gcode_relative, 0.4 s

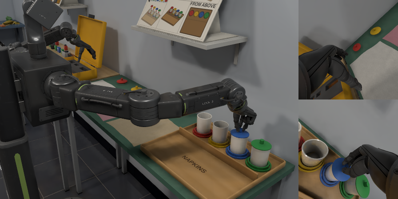R 588 -560 113, 0 0 -100, 100 0 0, 5, tips 13 28 104, 21 44 106, 5 48 105, -8 36 47, -18 35 43. L 415 403 182, 0 0 -100, -100 0 0, 81, tips 13 10 103, 18 -89 104, 3 -90 105, -11 -90 102, -24 -88 86. Base. Camera -222 -1119 645, 53 74 -41, 81 -58 0

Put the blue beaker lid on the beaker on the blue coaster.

T1 G91 G1 X0.0 Y0.0 Z0.0 A0.0 B0.0 C0.0 S3.5
T1 M100 (thumb) -0.8 -13.7 5.1
T1 M100 (index) 2.2 6.6 2.5
T1 M100 (middle) -0.1 6.9 2.9
